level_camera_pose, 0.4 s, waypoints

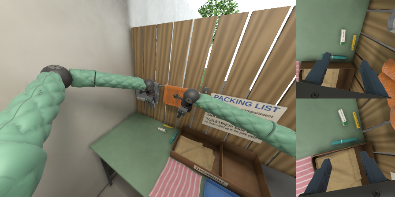R 236 437 601, -6 90 43, 53 -33 78, 54. L 43 436 735, 19 94 28, 53 -34 78, 55. Base. Camera 825, 0 46 89, 100 0 0
R559609400494590543553467578054 L511609434519594528553466578055 B500500500

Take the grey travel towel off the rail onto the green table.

R538587421498587548551459576057 L490587454523591534551459576057
